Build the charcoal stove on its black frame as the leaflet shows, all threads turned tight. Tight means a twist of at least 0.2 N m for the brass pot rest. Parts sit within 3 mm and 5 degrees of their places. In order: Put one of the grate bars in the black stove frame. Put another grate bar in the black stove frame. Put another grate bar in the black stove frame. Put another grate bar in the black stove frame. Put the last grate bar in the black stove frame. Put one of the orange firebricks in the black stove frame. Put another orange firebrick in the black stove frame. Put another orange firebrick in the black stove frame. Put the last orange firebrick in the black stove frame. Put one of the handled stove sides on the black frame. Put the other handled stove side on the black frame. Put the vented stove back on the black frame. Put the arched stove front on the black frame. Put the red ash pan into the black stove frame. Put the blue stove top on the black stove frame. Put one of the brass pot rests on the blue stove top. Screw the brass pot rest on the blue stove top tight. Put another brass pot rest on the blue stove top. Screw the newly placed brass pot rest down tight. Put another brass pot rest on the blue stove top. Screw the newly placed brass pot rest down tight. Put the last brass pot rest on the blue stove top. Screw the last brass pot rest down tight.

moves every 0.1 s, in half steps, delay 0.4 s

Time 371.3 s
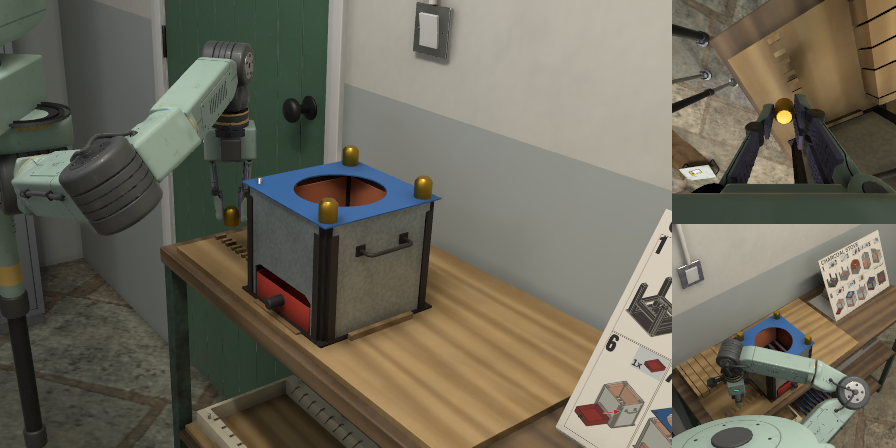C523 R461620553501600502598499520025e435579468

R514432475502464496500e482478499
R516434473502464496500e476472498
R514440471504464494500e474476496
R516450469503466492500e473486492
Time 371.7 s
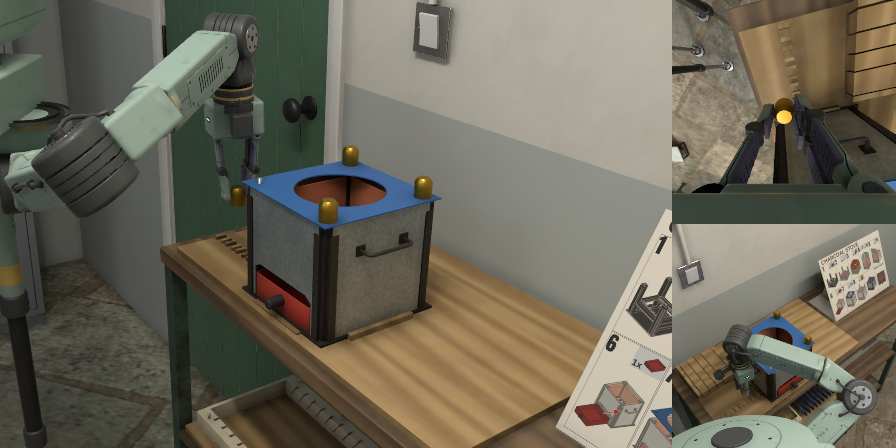C523 R464608548502600503590496544025e429574467

R524456462502466494500e478486495
R529456454498464496500e482480501
R537458447492466501500e497480508
R538462445488468505500e503474516
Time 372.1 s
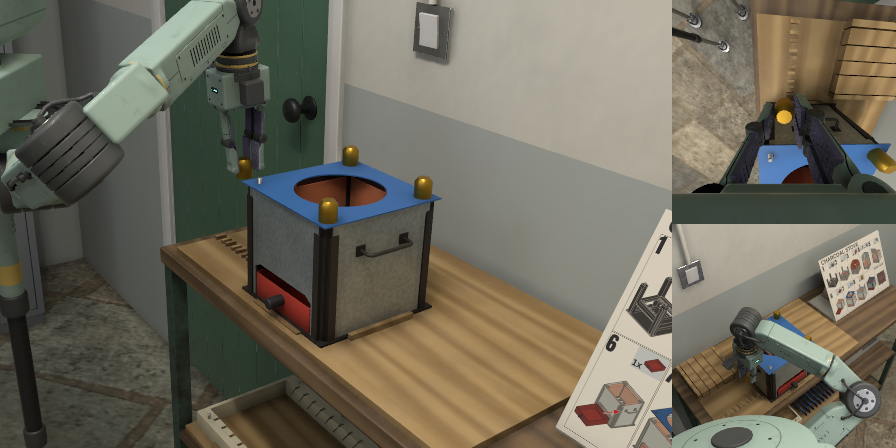C523 R468594542505600506575492566025e425570466

R533474454488472507500e499470516
R524488462490478507500e501480512
R511504477494486504500e502498502
R501516490496492502500
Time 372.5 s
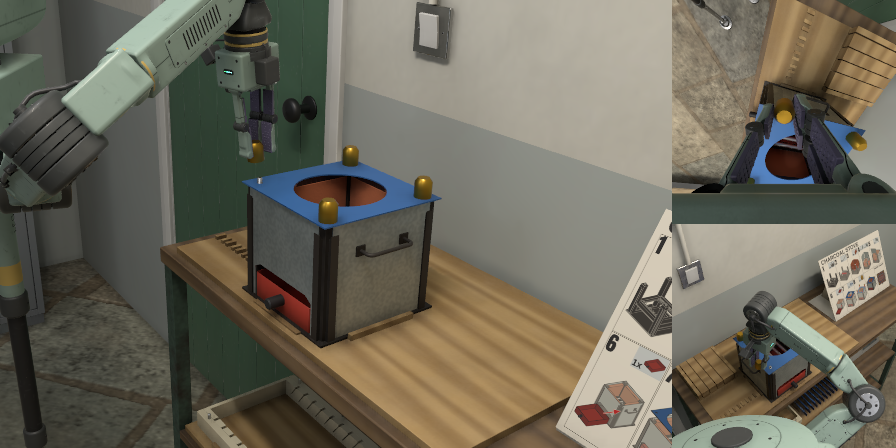C523 R474584532506600507555491583025e421567466

R496514498
hold
R500500500
hold
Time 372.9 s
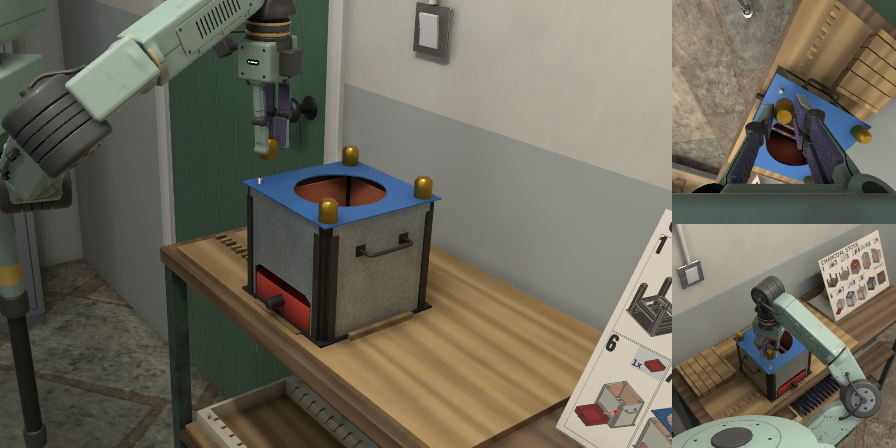C523 R479581524500600502541499591025e422563468

hold
hold
hold
R490510503
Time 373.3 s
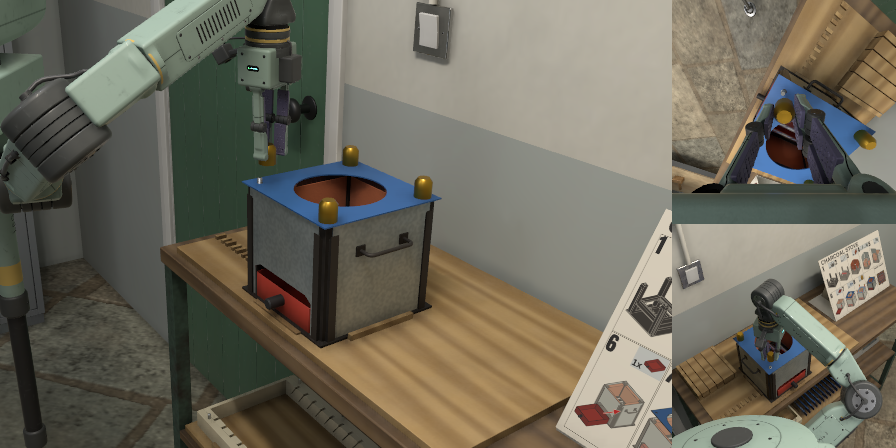C523 R478583524500600500540500592025e422564467

R480522505
R482526505
R492524503
R498520500
R500516500
R500510500
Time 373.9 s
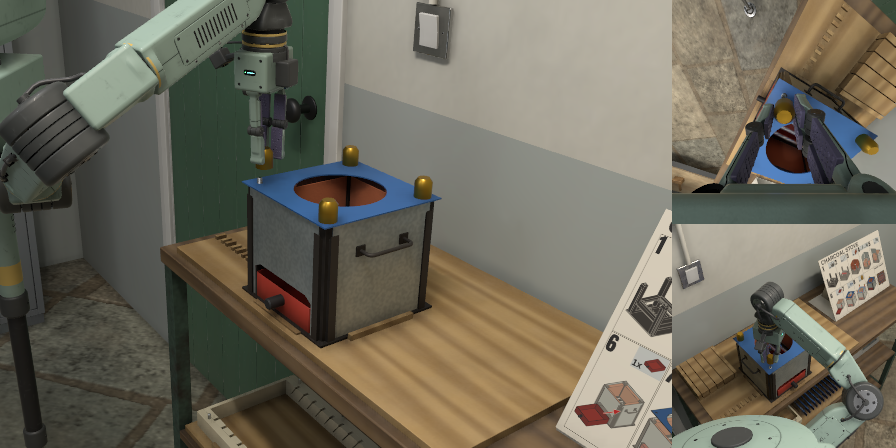C523 R476586525500600500540500592025e421565466

hold
hold
R500504500500542500500
R500504500500586500500e460454509
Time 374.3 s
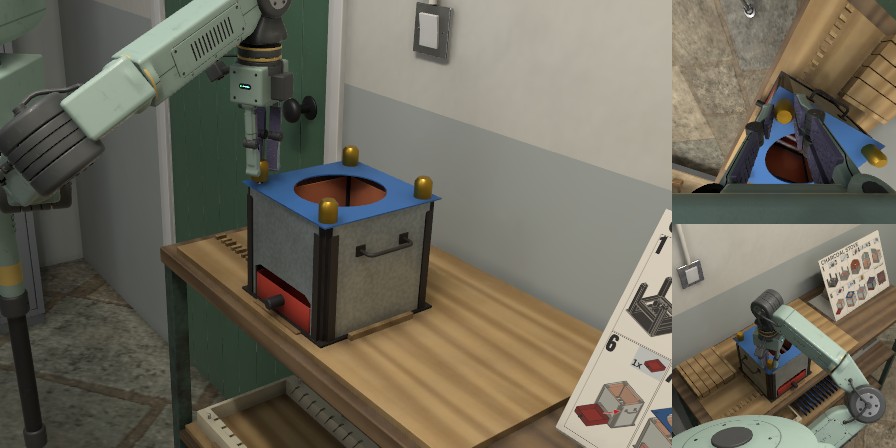C523 R475590525500600500540500592025e420567465

R500504500500606500500e464458508
R500504500500606500500e482480503
R500504500500610500500e494494500
R500504500500610500500e500502498
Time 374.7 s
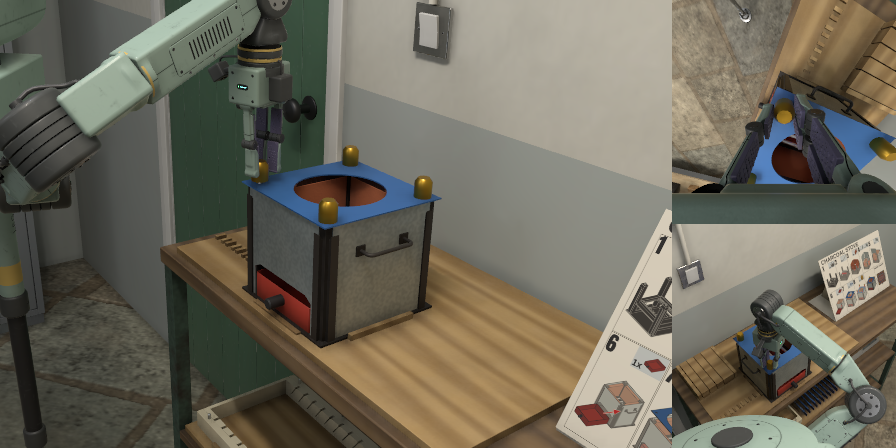C523 R475590525500600500558500582025e419566465

R500504500500610500500e502506498
R500504498500610500500e500502500
R500504498500610500500e498500500
R500504498498608500500e500500500
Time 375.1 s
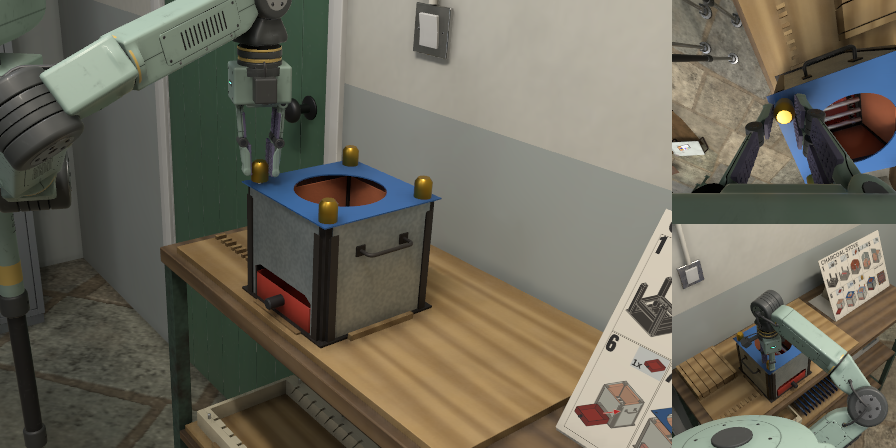C523 R475590525500600500598500519025e414560466

R500504498498610500500e502502500
R500504498500610500500e500500500
R500504498500610500500e498498500
R500504498498608500500e502502500
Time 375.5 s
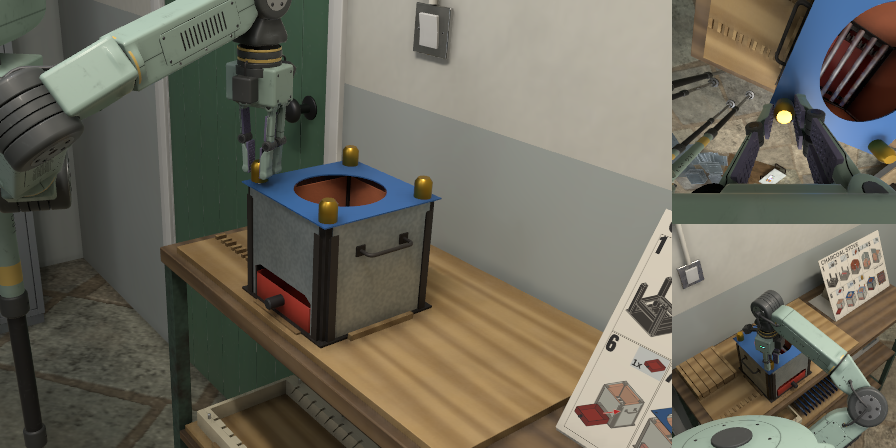C523 R475590525500600501583500444025e414560466

R500502498498608500500e504504500
R500502498500610502500e500500500
R500504498500610502500e498496502
R500504498500612502500e500500500
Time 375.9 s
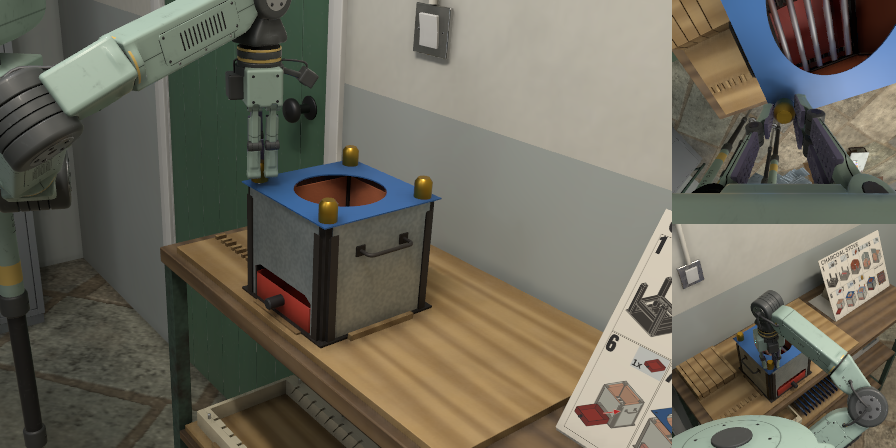C523 R475590525500600501520501402025e414560466

R500502498498610500500e502502500
R498502498498608502500e500500500
R498502500500608502500e500498500
R498502500500610502500e502500500
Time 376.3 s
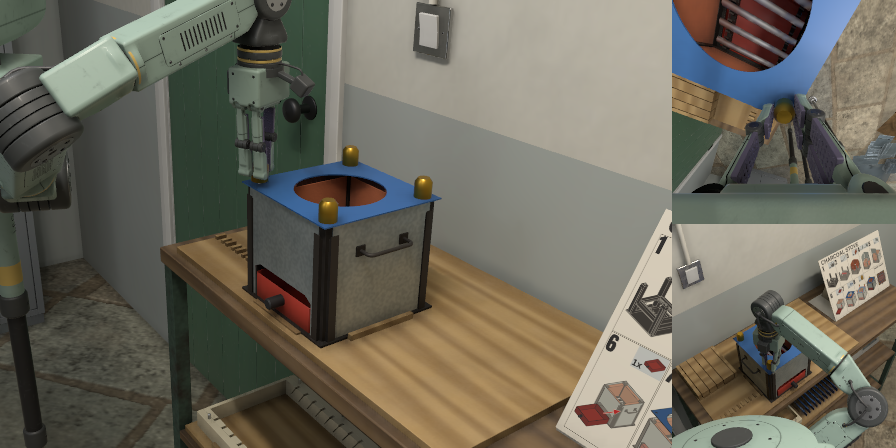C523 R475590525500600501444501417025e414560466

R500502500500610502500e500498502
R500504500500602502510e496496502
R500504500500566502508
hold
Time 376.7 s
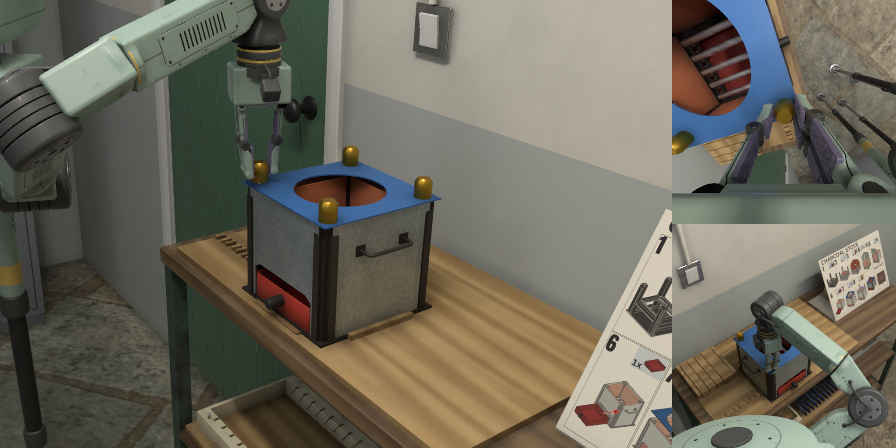C523 R475590525501600500402501480025e414561466

R500498498500504500500
hold
R500500500
hold
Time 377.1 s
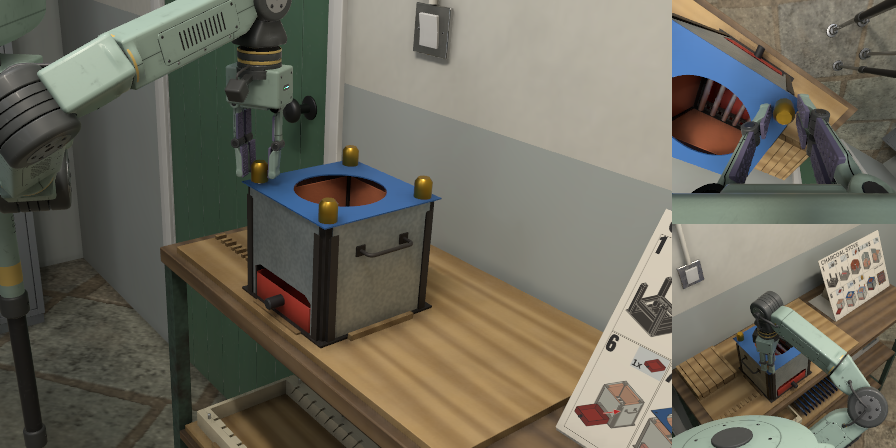C523 R475591525500600500407500537033e413559466

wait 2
R500500500500456500509e524528492
R500500500500410500500
R500502500500388500500e530538492
R500502500500390500500e510510499
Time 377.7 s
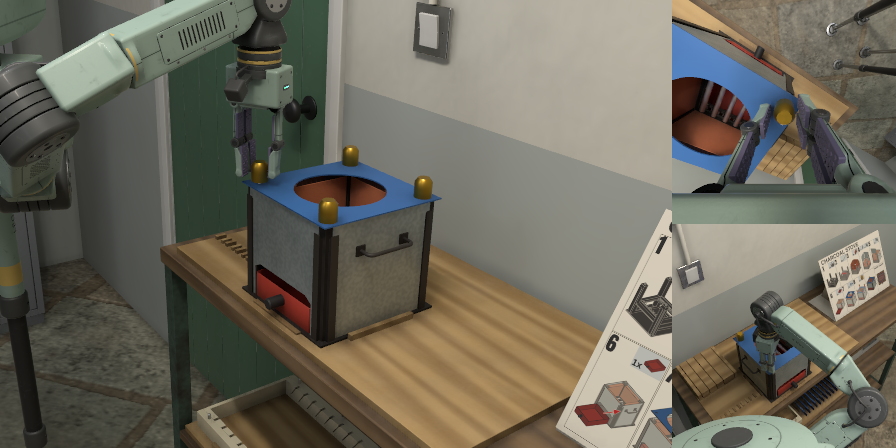C523 R475591525500600500407500537033e413559466

R498498502500388500500e504502500
R500498500500386500500e504502500
R500500500500386500500e502500502
R500500500500388500500e498498502
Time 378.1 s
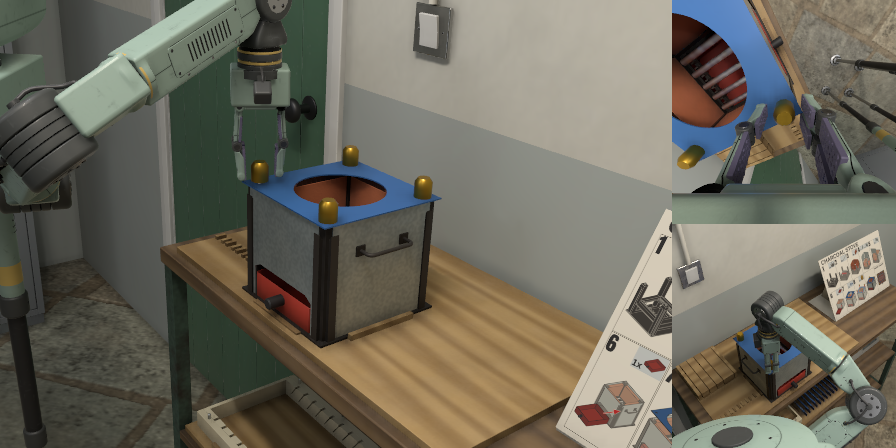C523 R475591525500600500403500477042e418566465

R500500500500390500500e500500500
R500500500500388500500e502502500
R500500500500388500500e500500500
R500500500500388500500e498498500
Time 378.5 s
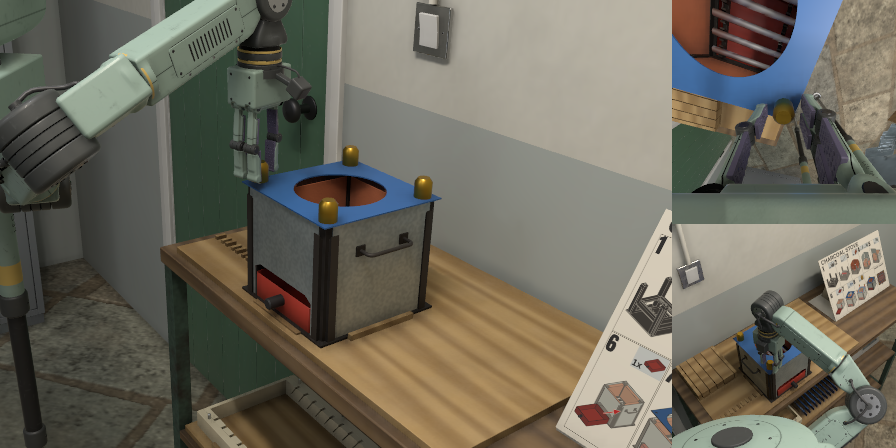C523 R475591525500600500451500413042e419566465

R500500500500390500500e500502498
R500500500500388500500e502504498
R500500500500388500500e500500500
R500500500500390500500e498498500
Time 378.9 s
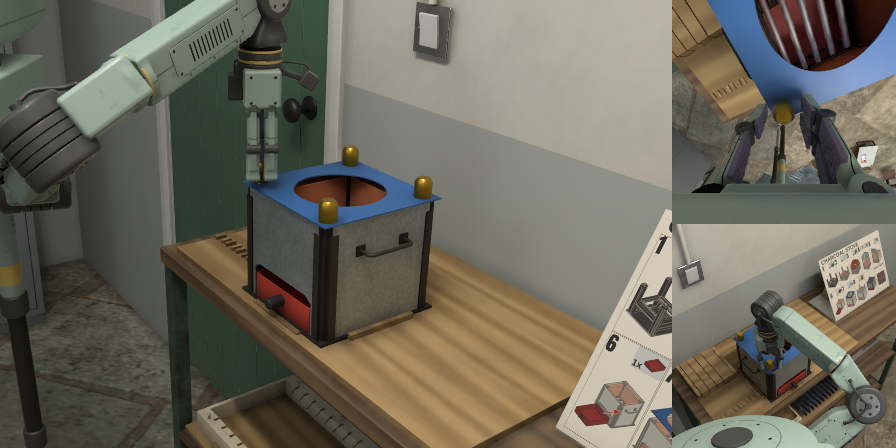C523 R475591525500600500530500405042e419566465

R500500500500390500500e500502498
R500500500500388500500e502504498
R500500500500386500500e498498500
R500502500500388500500e496498500
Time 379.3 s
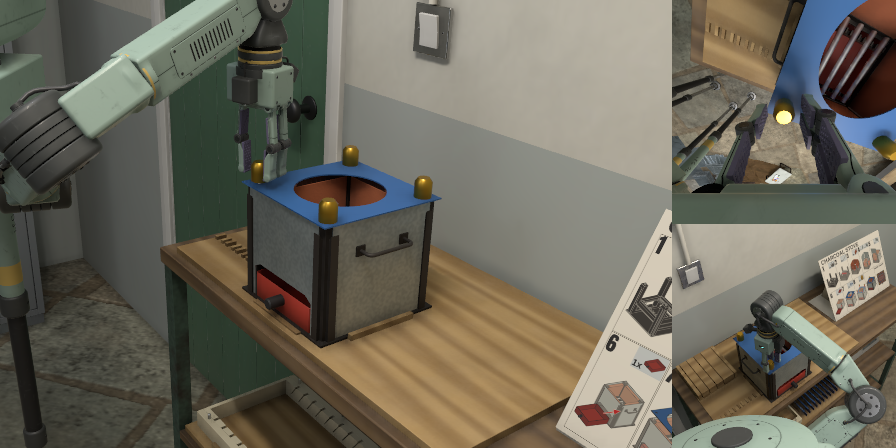C523 R475591525500600500590500456042e419567465

R500500500500388500500e500502500
R500500500500390500500e504504500
R500500500500388500500e500500500
R500500500500388500500e498498500
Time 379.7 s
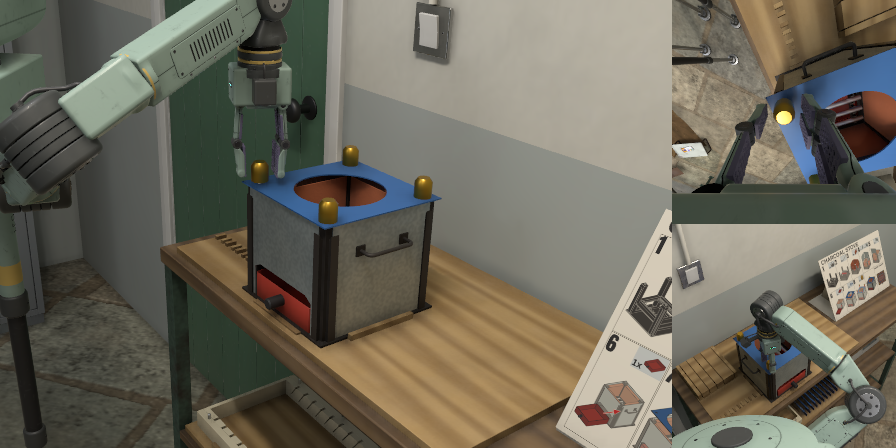C523 R475591525500600500593500536042e419567465

R500500498500386500500e502502500
R500500500500386500460e504504500
R500500500500388500460e518522497
R500500500500394500460e514516499
